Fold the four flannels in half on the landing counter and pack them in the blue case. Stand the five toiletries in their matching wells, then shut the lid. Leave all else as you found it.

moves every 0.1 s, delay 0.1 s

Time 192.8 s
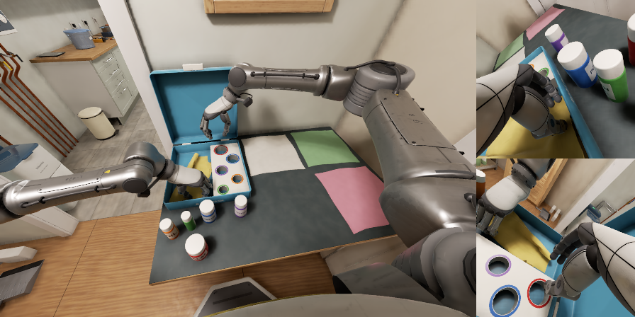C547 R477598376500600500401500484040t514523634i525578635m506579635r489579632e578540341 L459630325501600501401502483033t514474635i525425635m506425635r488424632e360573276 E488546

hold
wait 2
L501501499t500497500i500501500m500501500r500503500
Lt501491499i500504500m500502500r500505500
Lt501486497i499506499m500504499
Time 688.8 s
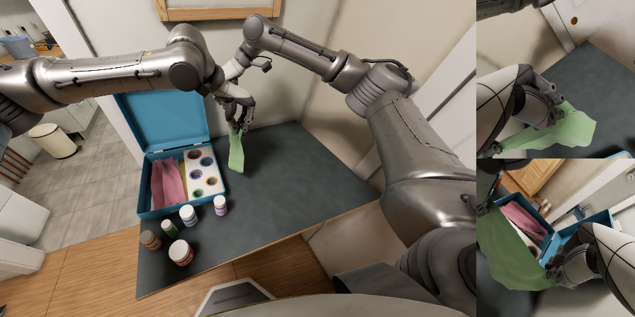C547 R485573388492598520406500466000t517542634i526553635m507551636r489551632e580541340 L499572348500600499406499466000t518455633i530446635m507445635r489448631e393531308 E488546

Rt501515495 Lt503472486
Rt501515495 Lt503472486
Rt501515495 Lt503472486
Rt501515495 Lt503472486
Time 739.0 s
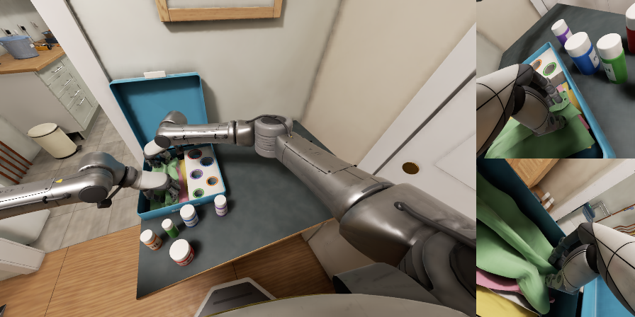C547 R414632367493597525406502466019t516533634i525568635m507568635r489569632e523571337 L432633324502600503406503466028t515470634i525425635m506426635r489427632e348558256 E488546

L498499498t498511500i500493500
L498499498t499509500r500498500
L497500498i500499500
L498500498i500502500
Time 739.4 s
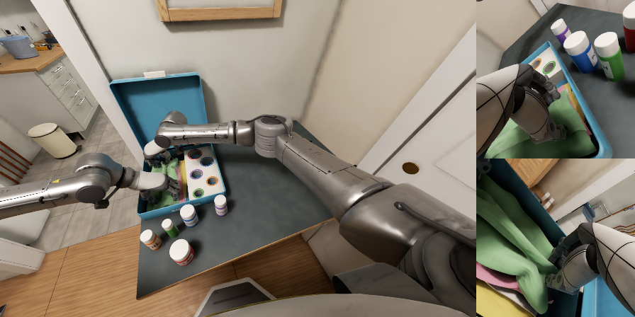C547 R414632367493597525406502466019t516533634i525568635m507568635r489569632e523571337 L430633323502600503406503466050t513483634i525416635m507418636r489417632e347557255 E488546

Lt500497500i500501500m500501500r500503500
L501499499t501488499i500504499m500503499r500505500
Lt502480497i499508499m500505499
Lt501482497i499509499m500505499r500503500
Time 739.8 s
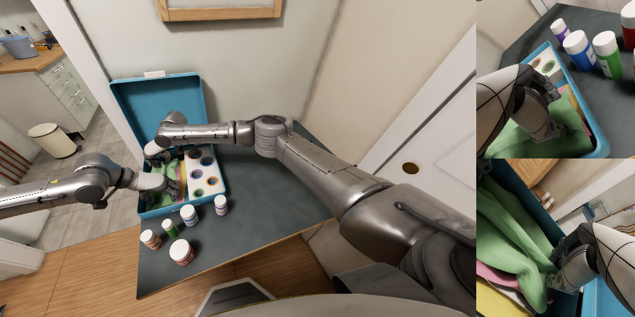C547 R414632367493597525406502466019t516533634i525568635m507568635r489569632e523571337 L430633323502600503406503466041t514477633i525419635m507420635r489421632e347557254 E488546

Lt500491499i500505500m500504500r500504500
Lt499500501m500504500r500505500
Lt499503501r500505500
Lt499503501m500502500r500505500
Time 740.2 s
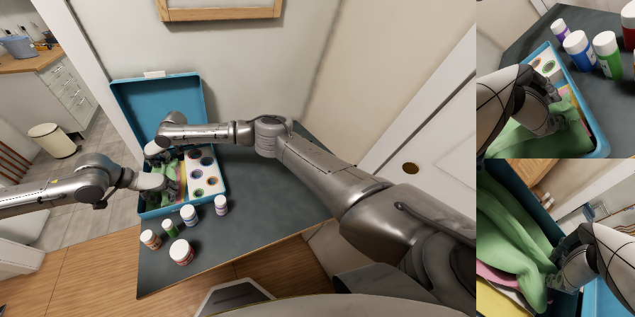C547 R414632367493596525406502466019t516533634i525568635m507568635r489569631e523571337 L430633323502600503406503466024t516466632i524426635m506426635r489426632e347557254 E488546

Lt499502501m500502500
Lt499502501
Lr500502500
Lt499502500
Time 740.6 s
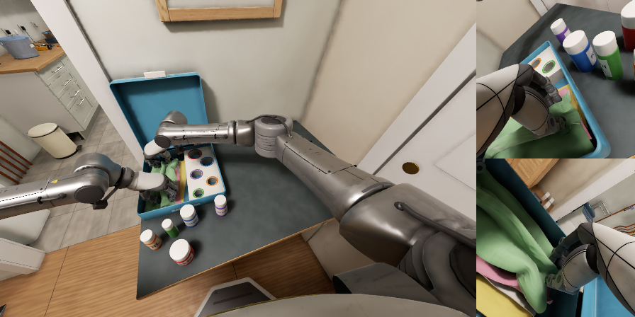C547 R414632367493596525406502466019t516533634i525568635m507568635r489569631e523571337 L430633323502600503406503466026t515469634i525426635m506428635r489430632e347557254 E488546

R501497499 L501498499
R501495499 L501495499
R502491499 L501492499i500500501
R502488499 L502489499
R502484499 L502484499
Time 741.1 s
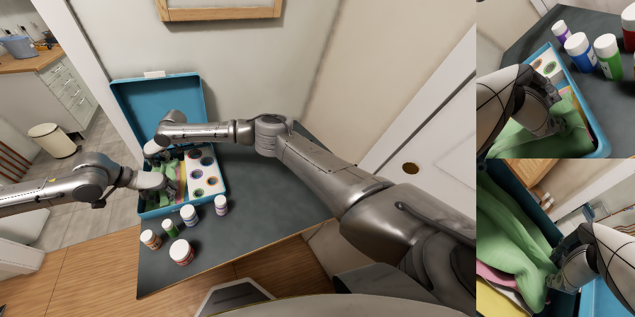C547 R414630367493596525406502466019t516533634i525568635m507568635r489569632e523570338 L430631323502600503406503466027t515470634i525426635m506428635r489431632e347556254 E488546

R502481499 L501480499
R502476498 L501476499t499505501i500498500m500495501r500492500
R502473496 L501474499t499508501i500494500m500492501r500490500
R502474495 L501475499t499509500i500493500m500491500r500489500
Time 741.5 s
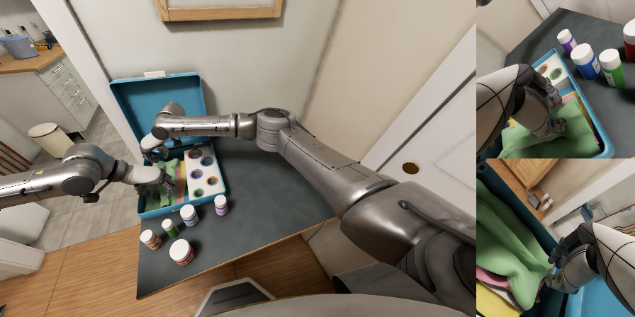C547 R414622367493596525406502466019t516533634i525568635m507568635r489569631e524566339 L430623323502600503406503466029t515471634i525425636m506427635r489429632e347551253 E488546

R503478495e501487502 L502478499m500495500
R502483496e500489501 L502484499
R502488496e497493501 L501489499
R502493497 L501493500
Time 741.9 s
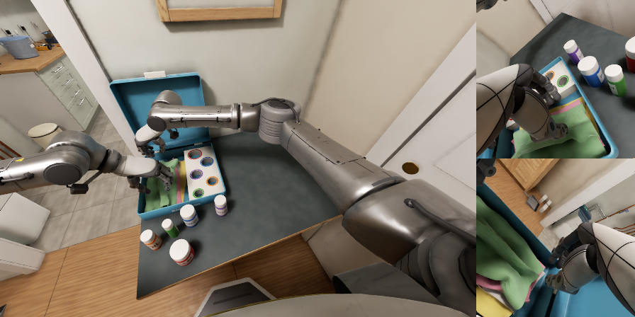C547 R414613366493596525406502467019t516533634i525568635m507568635r489569631e526560340 L430614323502600503406503466045t514480634i525419636m507419635r489418632e346546252 E488546

hold
hold
hold
R505497501 Lt500497500i500504500m500503500r500504499
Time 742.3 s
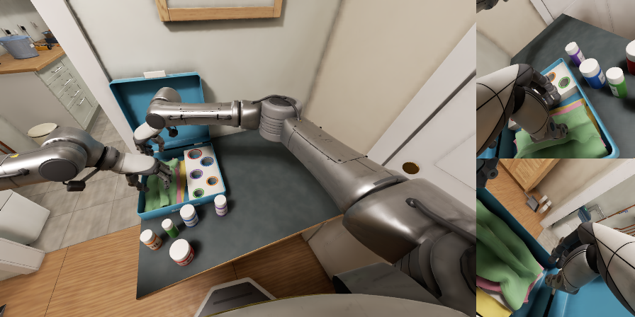C547 R415611365493596525406502466019t516533634i525568635m507568635r489569631e526559340 L430612323502600503406503466045t514480634i525418636m507418635r489418632e346545252 E488546

R509494502499500500500 Lt501493501i500507500m500507500r500508499
R515490503 L501499499500501500500t502490501i500510500m500510500r500510500
R519488504 Lt502490500i500506500m500505500r500504500
R523486506 L502498500500501500500t501496500i500506500m500505500r500504500
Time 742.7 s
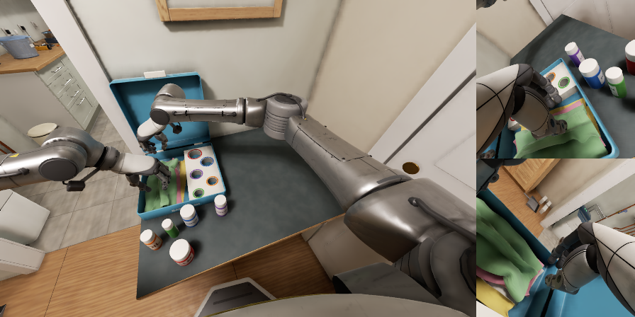C547 R419608367493597524406501466019t516533634i525568635m507568635r489569632e529558341 L430612323502600503406503467029t515472635i525427636m507427636r489427631e346545252 E488546

R525485507499500500500 L502498500499501500500i500501500m500501500r500503500
R527484507 L502499500499501500500t501492498i500506499m500504499r500503500
R528485507499500501500 L501499499499501500500t500499500i500501500m500502500r500501500
R528486506e523494503 L501499499499502500500t500496499i500503499m500502499r500501500
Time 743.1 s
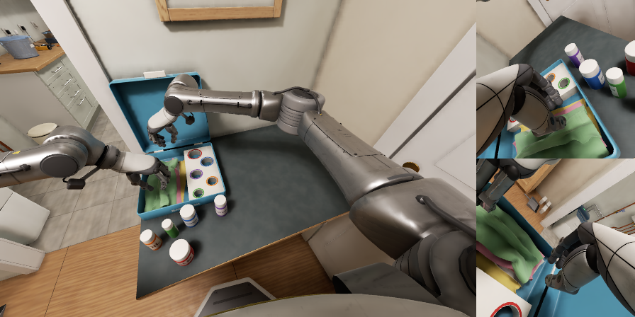C547 R430602370492597524406501466019t516533634i525568635m507568635r489569632e539555343 L430612323502600502405503468018t516465634i525432635m506430635r489430631e347545253 E488546

R528486506499500500500e522493502 L502499500t500502501i500499500m500501500
R528487506e519492502 L501499502500501500500
R529488506 L500499503500502500500
R531487506 L500499505500502500500t500501500
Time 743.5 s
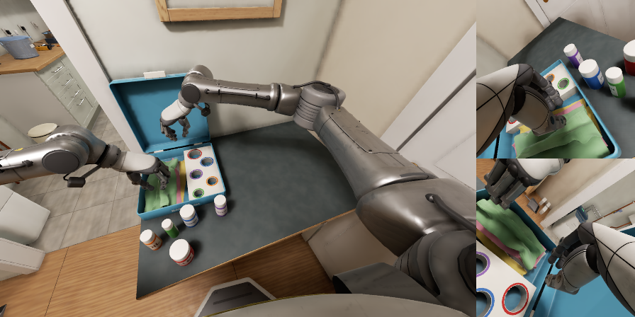C547 R442597373492597523406500466019t516533634i525568635m507568635r489569631e550552345 L430612324503600501404503471019t516467634i525432635m506432635r489431631e347546254 E488546

R533487506 L500500508500502500500
R533487505 L500500510500502500500
R532488503 L499500512500502500500
R532489502 L497501513500502500500e505502513
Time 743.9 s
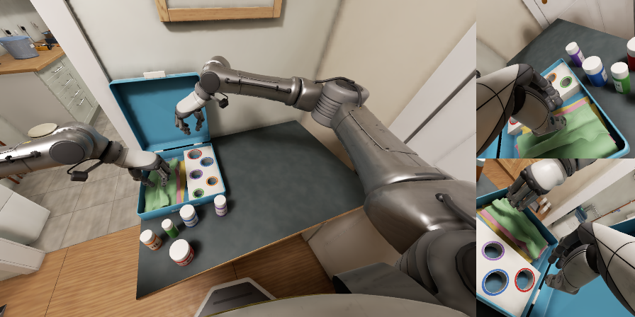C547 R455591376492597523406500467019t516533634i525568635m507568635r489569631e562550344 L429612328503600500404503474019t516467634i525432635m506432635r489431631e347547257 E488546

R532490502e524494496 L497501513501502501500
R530491500 L498500514501502501500
R528493498 L498501514500502500500
R525497497 L498502513500502500500
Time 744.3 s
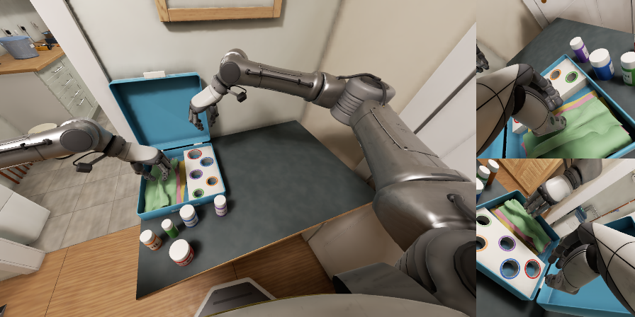C547 R468587376492597523406500466019t516533634i525568635m507568635r489569631e574548342 L427613334503600501403503477019t516468634i525432635m506432635r489431631e349547261 E488546

R523498495 L497502513
R523498491 L497503512500501500500
R523499487 L497505512500502500500
R523500482 L498507513
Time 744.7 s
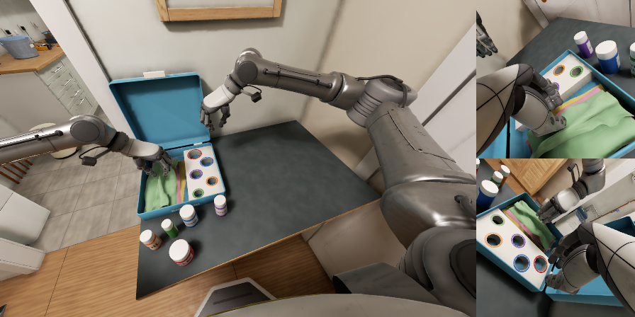C547 R478587373492597523406500467019t516533634i525568635m507568635r489569631e584547339 L426615340503600500402503479019t516468634i525432635m506432635r489431631e351550265 E488546

R523500479 L498508513500501501500
R523500476 L497510513500502501500
R521500474e522496489 L497511513
R519501474e520494489 L497511512501501500500
